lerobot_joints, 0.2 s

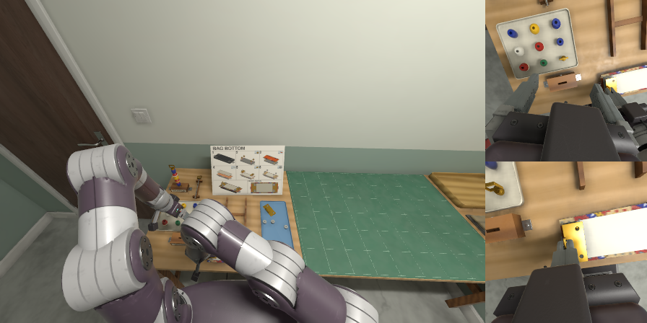R joints -63 67 -4 105 92 -18 -31, 319 163 62, 35 1 -94, 0 -100 -1, 4. L joints 23 18 36 105 43 16 -86, 416 296 189, 23 -10 -97, -38 -92 1, 94. Torso joints 806. Base. Camera 25 6 887, 72 2 -69, 3 -100 0
{"right_j1.pos": -62.7, "right_j2.pos": 67.3, "right_j3.pos": -3.8, "right_j4.pos": 105.2, "right_j5.pos": 92.4, "right_j6.pos": -18.0, "right_j7.pos": -31.3, "right_grip.pos": 4, "left_j1.pos": 22.9, "left_j2.pos": 18.3, "left_j3.pos": 35.5, "left_j4.pos": 104.7, "left_j5.pos": 42.7, "left_j6.pos": 15.5, "left_j7.pos": -86.1, "left_grip.pos": 100, "t1.pos": 805.9, "forward.pos": 0.0, "left.pos": 0.0, "turn_left.pos": 0.0}

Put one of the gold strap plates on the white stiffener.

{"right_j1.pos": -62.6, "right_j2.pos": 67.9, "right_j3.pos": -3.6, "right_j4.pos": 104.5, "right_j5.pos": 91.9, "right_j6.pos": -18.0, "right_j7.pos": -30.9, "right_grip.pos": 0, "left_j1.pos": 22.9, "left_j2.pos": 18.3, "left_j3.pos": 35.5, "left_j4.pos": 104.7, "left_j5.pos": 42.7, "left_j6.pos": 15.5, "left_j7.pos": -86.2, "left_grip.pos": 100, "t1.pos": 805.9, "forward.pos": 0.1, "left.pos": 0.0, "turn_left.pos": 0.0}
